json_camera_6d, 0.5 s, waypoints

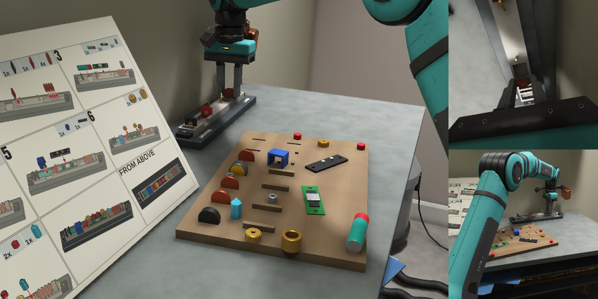R 12 -140 1087, -1 92 40, -92 -16 35, 28. Camera 358, 1 -92 -40
{"arm": {"position": [0.012, -0.140, 1.087], "rotation": [-0.384, 0.365, -0.848, -0.923, -0.160, 0.350], "gripper": 0.028}}

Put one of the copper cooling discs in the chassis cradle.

{"arm": {"position": [0.012, -0.136, 1.089], "rotation": [-0.384, 0.365, -0.848, -0.923, -0.160, 0.350], "gripper": 0.043}}
